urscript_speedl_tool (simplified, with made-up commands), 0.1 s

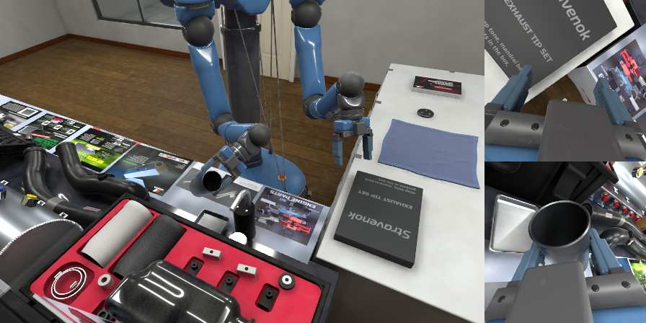R -143 633 628, -75 38 -54, -61 -71 35, 65. L 312 607 686, 7 87 -49, -95 -9 -29, 94. Camera 757, -4 66 75, 100 6 0

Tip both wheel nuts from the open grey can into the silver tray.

right: speedl(in_tool([-0.003, 0.074, 0.147, -0.19, -0.29, -0.37]), a=5)
right: rq_move(105)
left: speedl(in_tool([0.000, 0.000, 0.000, 0.00, 0.00, 0.00]), a=5)
left: rq_move(0)
